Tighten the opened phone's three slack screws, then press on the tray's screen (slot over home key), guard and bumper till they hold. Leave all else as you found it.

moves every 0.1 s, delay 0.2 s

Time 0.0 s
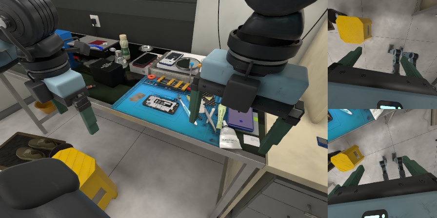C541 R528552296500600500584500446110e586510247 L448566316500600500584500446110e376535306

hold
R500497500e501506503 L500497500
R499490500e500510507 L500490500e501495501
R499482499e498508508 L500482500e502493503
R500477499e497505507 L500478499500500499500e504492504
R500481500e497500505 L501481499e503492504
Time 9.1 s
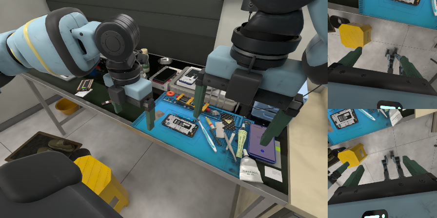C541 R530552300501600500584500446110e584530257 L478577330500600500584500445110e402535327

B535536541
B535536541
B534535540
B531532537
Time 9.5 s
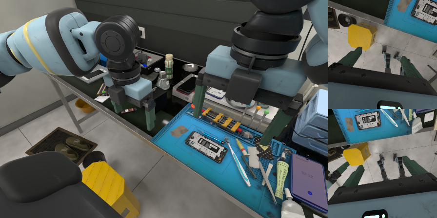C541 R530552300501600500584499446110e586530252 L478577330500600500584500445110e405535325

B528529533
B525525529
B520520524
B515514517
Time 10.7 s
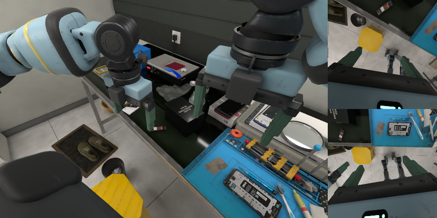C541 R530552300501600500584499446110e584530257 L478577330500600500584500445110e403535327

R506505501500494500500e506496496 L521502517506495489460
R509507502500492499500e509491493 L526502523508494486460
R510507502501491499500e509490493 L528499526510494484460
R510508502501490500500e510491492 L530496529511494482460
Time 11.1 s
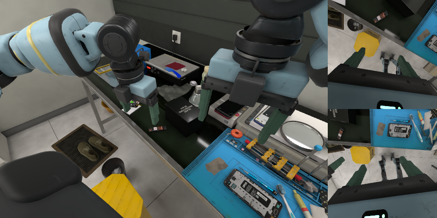C541 R532554300501600500587499451089e586530256 L484578335510599507586494449086e403535327

R511509502500489500500e510493492 L532493531512494480460
R513510502500488499500e510495492 L533489533513495479460
R514509502500488499500e510492491 L533484534514496478465
R515511502500487500500e510493491 L532480533515498477500
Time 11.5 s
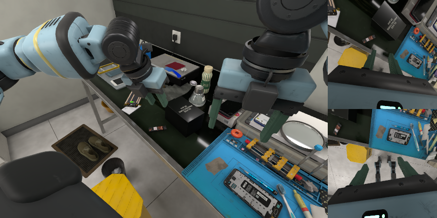C541 R537557301502600501594499466083e590526252 L497576348535590525587479455028e403537327

R515512502500486500500e511495490 L530476532516499477500
R516512501500486499500e510496491 L528472529516501476500
R517512500500485499500e511500491 L527469524516504476500
R518513500500485500500 L524467518517506478500
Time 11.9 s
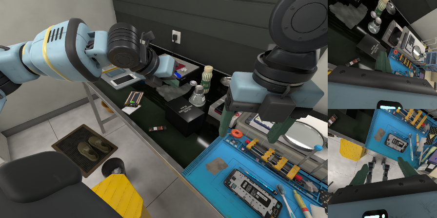C541 R545563302503600501599497489083e596523247 L512565364564562546576460448000e402541327

R518513500499485500500 L521466512518508479500
R519513499499485500500 L519467505517510480500
R519514498500485500500 L516470499517512482500
R518513498500485500500 L513475492517514485500
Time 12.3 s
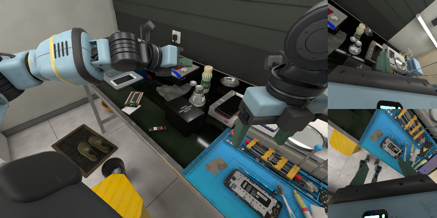C541 R553569302502600500599498512083e601527244 L522551370583526549555456429000e402546327

R518513497500485500500 L510480486516515488500
R518513496500486500500 L507486482515516490500
R518513496499486500500 L505491478515516492500
R517512496499487500500 L503498475514517495500
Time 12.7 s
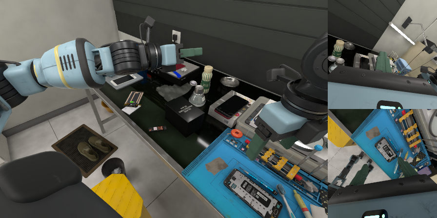C541 R561575300502600501594498535083e606532240 L527542364595500531529468410000e401549326

R515511496500488500500 L501503475512517498500
R514510496500488500500 L499507475511516499500e497490499
R514510496500489501500 L498512475510515501500e500493500
R513510496499490501500 L497515477509514503500e500493500
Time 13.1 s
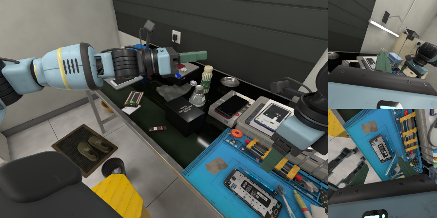C541 R567579299502600501586498550083e609535237 L528542355599492508507484402000e400547326

R511509495499491500500 L496515479508514503500
R510507496500493500500 L495517482507512504500
R508507496500494501500 L494516485506510504500
R505503498500496500500 L496509492503506502500
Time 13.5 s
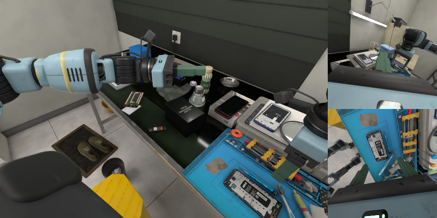C541 R572584297501600500578500563083e613538233 L526549345599496486486496401000e400544326

L499503497
R500500500500500500500
hold
R500500500
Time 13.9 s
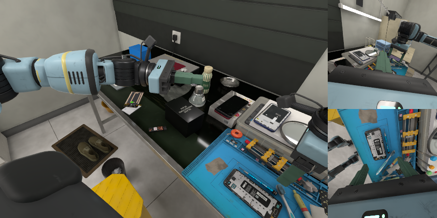C541 R574585296500600500575500566083e614539231 L525553341598500479479500402000e400544326

hold
L501499500
hold
hold
hold
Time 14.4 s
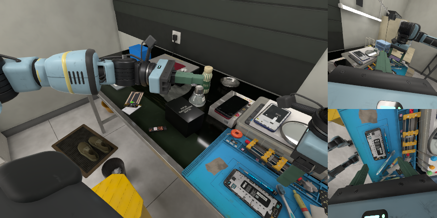C541 R574585296500600500575500566083e614539231 L525552341598500479479500402000e400544326

hold
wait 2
R499505502503500503492
R499510505506500506476
R499515507510500508500e510513485
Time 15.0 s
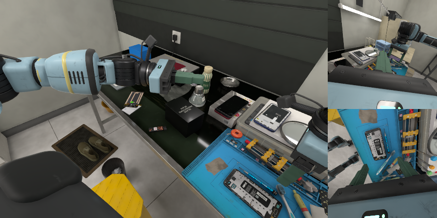C541 R574585296500600500575500566083e614539231 L525552341598500479479500402000e400544326

R498519510513499511480e512518480
R498521510513499512500
R499520511513500512482
R499520510514500513500
